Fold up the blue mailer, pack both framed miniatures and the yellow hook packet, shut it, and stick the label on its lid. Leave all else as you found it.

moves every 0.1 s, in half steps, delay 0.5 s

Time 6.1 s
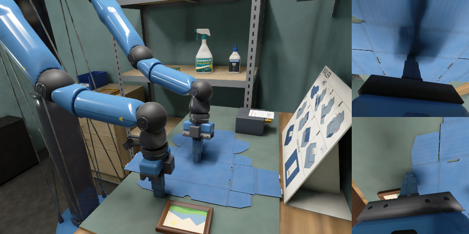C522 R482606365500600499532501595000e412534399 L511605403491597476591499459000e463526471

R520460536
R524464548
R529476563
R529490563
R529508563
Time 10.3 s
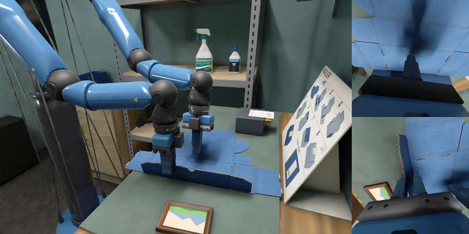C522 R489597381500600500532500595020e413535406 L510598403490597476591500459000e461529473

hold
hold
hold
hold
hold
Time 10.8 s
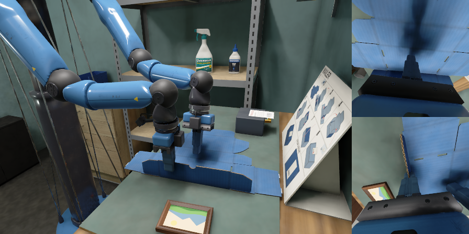C522 R489597382501600501532499595003e413535406 L511598403490597476591500459000e461529473

L502502497
L503504495
hold
hold
hold
R493500496496496502500 L486474515502500497500
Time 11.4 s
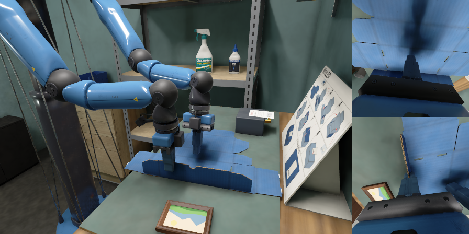C522 R489597382501600501532498595003e413535406 L511598403490597476591500459000e461529473

R486492500496488502500 L469448535504498493500
R471488513499470502500 L451460557505498491500
R458490526500450500500 L435484575505500491500
R459494531499440502500 L428496582505500491500
R471496531499438502500 L430498583505500491500
R491500530500436500500 L431500582504500493500
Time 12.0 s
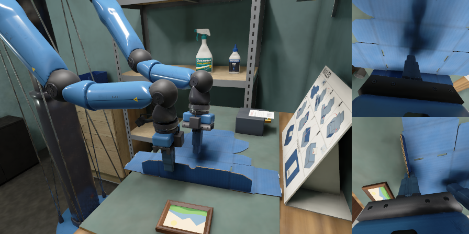C522 R489597381501600501531499595003e412536406 L510596404491597477591499459000e459531474

R510502530500436500500 L432500583504500493500
R531502526500436500500 L432500583507498493500
R546500524500436500500 L431500582507498493500
R561498526500438500500 L429500581505500491500
R573500526498440499500 L430500583504500493500
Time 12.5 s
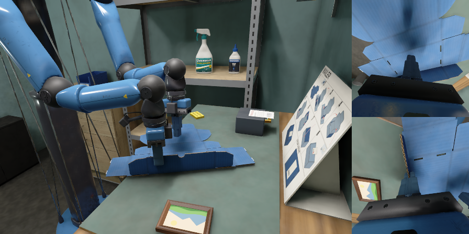C522 R480595388500600500485500599003e404541410 L493590423500598481591492460000e440546492

R576502526498444499500 L431500582504500493500
R569504522498452499500 L432500580505500491500
R547510515500468500500 L432498580505500491500
R525516509500484500500 L431498582504498493500
R508512503499492497500 L431500582504498493500
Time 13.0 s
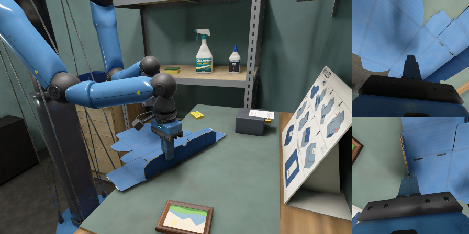C522 R490595395500600501431499572003e412537412 L474589446508599485591487460000e420552513

L434500577504500493500
R500510500 L461500548503500495500
L491500515
hold
hold
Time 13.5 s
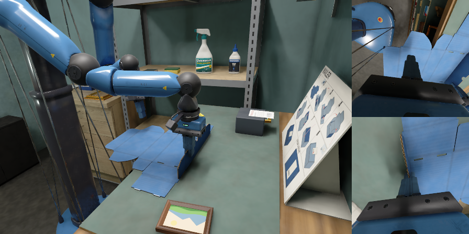C522 R505597400499600501409499541003e428524412 L455589468516598489590481461000e402547539

hold
hold
hold
hold
hold
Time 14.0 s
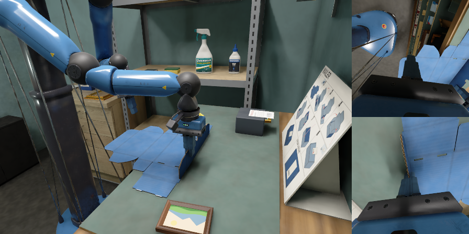C522 R505597400500600500408500540003e428524412 L446589479520598491589478460000e398540555

L502500501
hold
hold
hold
R500510500500502500538 L468524480502500504500
L435548460505500508500
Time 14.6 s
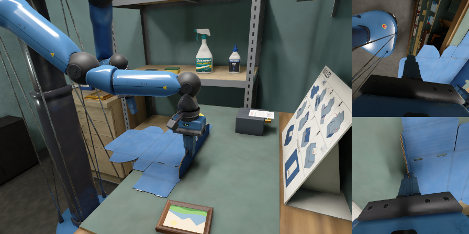C522 R505597400500600500408500540003e428524412 L446589479519598491589479460000e398540554

R503508499 L432554446504500509500
R507504497 L439548443504500509500
R510498495 L460528461
R511488493500504500500
R507464497503524499500 L496500500499500502500
R501442503506548499500
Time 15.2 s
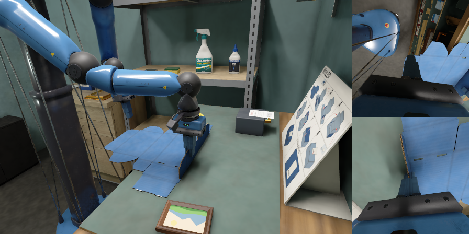C522 R505597400500600500408500540010e428524412 L439594475517598493590482460000e407541556

R488448516507558500500 L499500502
R473470528508558503460
R461490540508558503500
R453504546507558500500
R445514543509558501500
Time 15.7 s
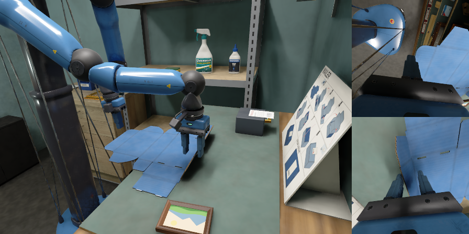C522 R508594399500600501412499547041e430522411 L431601467513599495591486460000e416545550

R442520537508558503500
R439526533508558503500
R439528530509558501500
R440528529507558500500
R441528531507556500500
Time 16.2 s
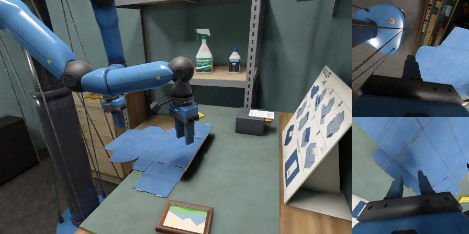C522 R500586407503600507450495586041e420532414 L431601467513599495591486460000e415545550

R441528531509556501500
R444524529509554501500
R466514517504534500500
hold
R500500500
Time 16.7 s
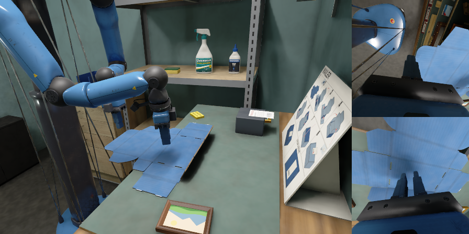C522 R484593417507599512504488599012e401544418 L430601467513599495591486460000e415545550

hold
hold
hold
hold
hold
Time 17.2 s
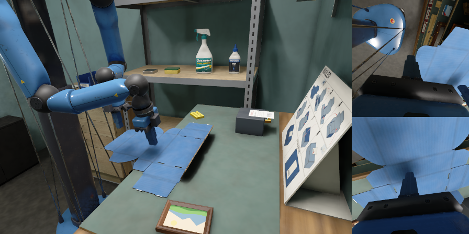C522 R473598422512598514539483590000e387549421 L430601467513599494591486460000e415545550

hold
R497500501
R496498502
R496498502
L497498501
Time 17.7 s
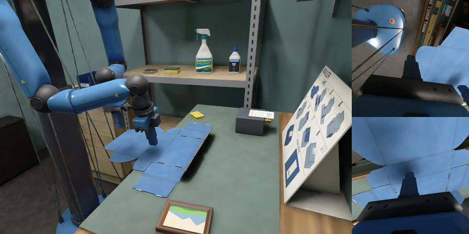C522 R473598422512598514539483590000e387549421 L430601467513599495591486460000e415545550

hold
L500500500
R501506498 L501506498
R500530496 L500524496
R498548492 L500536493
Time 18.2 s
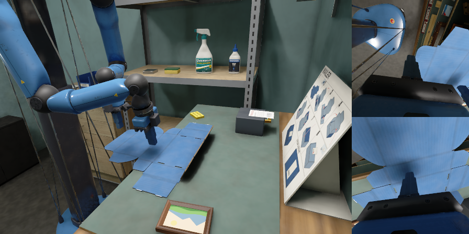C522 R472598423512598514539483590000e386549421 L430601467513599495591486460000e415545550

R499546494 L501534494
R499532497500500500500 L506524494
R500520500 L514512492
L521504489
hold
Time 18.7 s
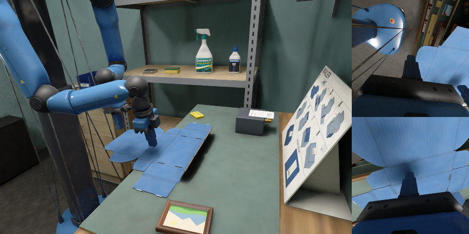C522 R472601422512598514539483590000e386549421 L430603467513599495591486460000e416545550

L509496496
L507486497
L508476495
L514468492
L521462489
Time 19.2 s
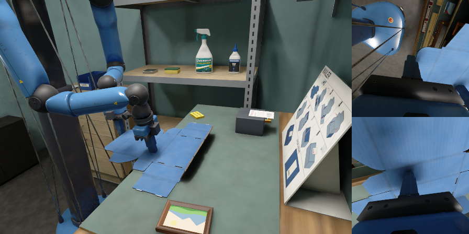C522 R472605422512598514539483591000e386549420 L432608465513599494591486460000e414546547

L531460484
L540464478
L548470471
L554478465
L559488461
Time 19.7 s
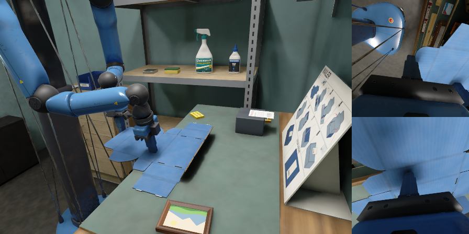C522 R472605422512598514539483590000e386549420 L433604465512599495591487460000e413546546

L555500468
L548512476
L536510484498492499500
L515482507497470501500
L499456528498450503500
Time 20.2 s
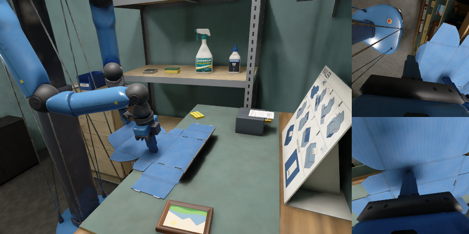C522 R472605421513598513539483591000e386549420 L441595462512599495591487459000e411548540

L500454538499442506500
L511466540499440506500
L530484542499442506500
L546498543500442504500
L554504543500442504500
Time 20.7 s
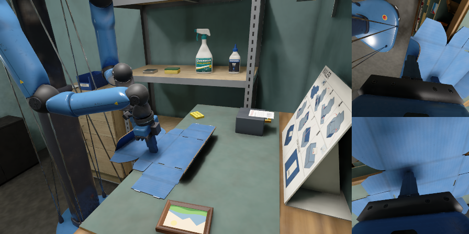C522 R473605421513598514539482590000e386549420 L451595458512599495594487469000e411550532

L554506543500442504500
L553510540500442504500
L550516533500442504500
L542528524499442506500
L534540514497442505500
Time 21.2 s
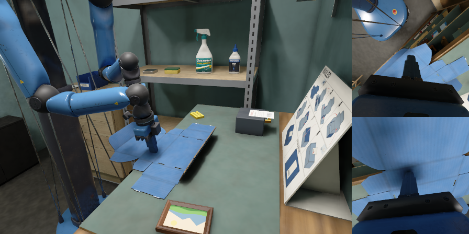C522 R473605421512598514539482590000e386549420 L456587470508600499597492524000e406549533

L527550502498442503500
L519550495500450504500
L510530495501472503500
hold
hold
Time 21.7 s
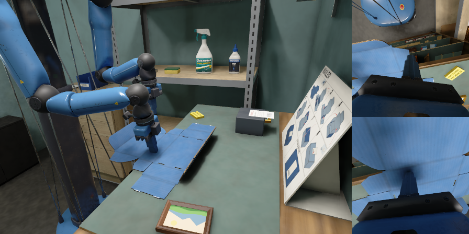C522 R472605421512598514539482590000e386549420 L469591480503600501569498572000e405550525

hold
hold
hold
hold
L503502499
